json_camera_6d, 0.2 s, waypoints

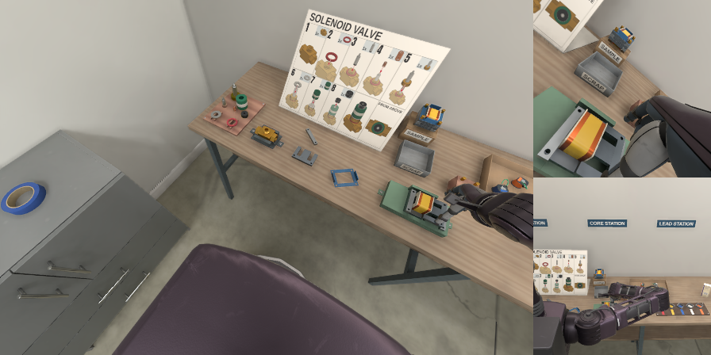R 446 73 505, -2 47 88, 60 -70 39, 57, tips 13 -8 104, 13 87 105, 5 37 62, -8 34 55, -18 33 50. Base. Camera 1236, 0 -50 -87
{"arm": {"position": [0.446, 0.073, 0.505], "rotation": [-0.798, -0.538, 0.274, 0.603, -0.698, 0.387], "gripper": 0.057, "thumb": [0.013, -0.008, 0.104], "index": [0.013, 0.087, 0.105], "middle": [0.005, 0.037, 0.062], "ring": [-0.008, 0.034, 0.055], "little": [-0.018, 0.033, 0.050]}, "base": [0.000, 0.000, 0.000]}

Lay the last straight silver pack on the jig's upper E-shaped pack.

{"arm": {"position": [0.332, -0.027, 0.548], "rotation": [-0.960, -0.250, 0.124, 0.279, -0.837, 0.471], "gripper": 0.057, "thumb": [0.013, -0.008, 0.104], "index": [0.013, 0.087, 0.105], "middle": [0.005, 0.036, 0.063], "ring": [-0.008, 0.034, 0.055], "little": [-0.018, 0.033, 0.050]}, "base": [0.000, 0.000, 0.000]}
